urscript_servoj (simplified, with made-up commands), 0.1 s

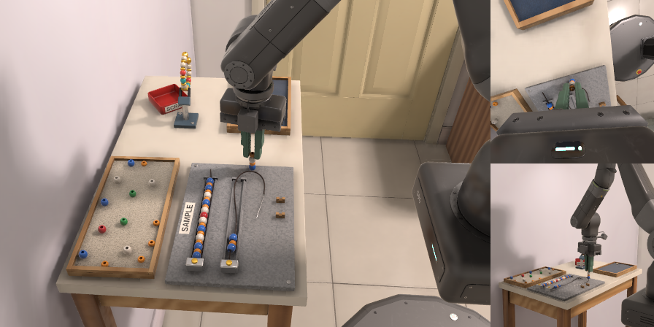R joints 10 43 99 0 38 92, 482 -138 46, 0 0 -100, -98 20 0, 11. Torso joints 484. Base. Camera 443 575 637, 6 -75 -66, -100 -7 0
servoj([0.1673, 0.7440, 1.7348, -0.0009, 0.6579, 1.6087])
rq_move(230)
set_torso([0.484])
set_base([0.000, 0.000, 0.0000])

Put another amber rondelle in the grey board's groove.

servoj([0.1682, 0.7504, 1.7342, -0.0007, 0.6533, 1.6076])
rq_move(211)
set_base([0.000, 0.000, 0.0001])
